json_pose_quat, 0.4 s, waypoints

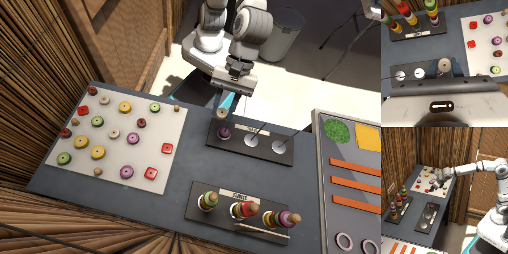R 553 338 185, 51 17 -84, 33 -95 1, 33. Camera 857 415 665, -39 -22 -89, -60 80 6
{"arm": {"position": [0.553, 0.338, 0.185], "rotation": [0.042, -0.947, -0.160, -0.277], "gripper": 0.033}}

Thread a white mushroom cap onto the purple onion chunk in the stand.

{"arm": {"position": [0.522, 0.365, 0.183], "rotation": [0.054, -0.942, -0.189, -0.271], "gripper": 0.031}}
